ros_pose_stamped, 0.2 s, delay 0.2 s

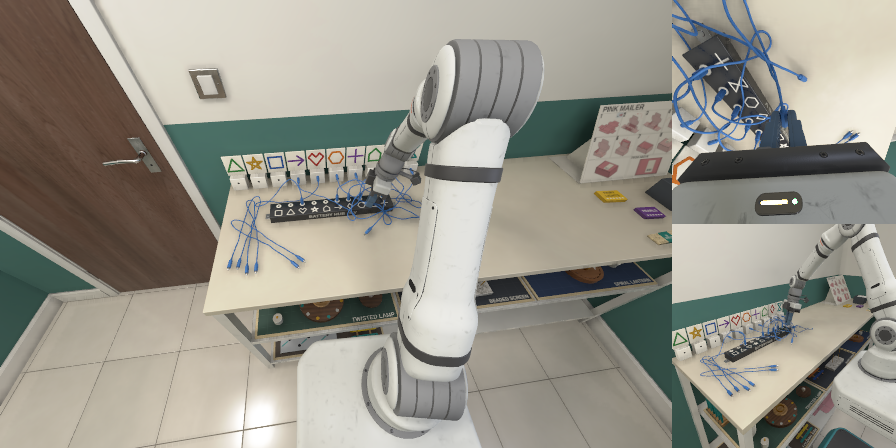R 565 -21 120, 7 25 -97, -96 26 0, 10. Base. Camera 0 143 687, 64 -6 -76, -9 -100 0
pose: {position: {x: 0.5646, y: -0.0210, z: 0.1201}, orientation: {x: -0.602, y: 0.788, z: 0.078, w: 0.105}}
gripper: {position: 0.0103}
base: {forward: 0.0000, left: 0.0000, turn_left: 0.000}

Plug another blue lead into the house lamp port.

pose: {position: {x: 0.6364, y: -0.0532, z: 0.1693}, orientation: {x: -0.398, y: 0.908, z: 0.051, w: 0.120}}
gripper: {position: 0.0000}
base: {forward: 0.0001, left: 0.0000, turn_left: 0.000}
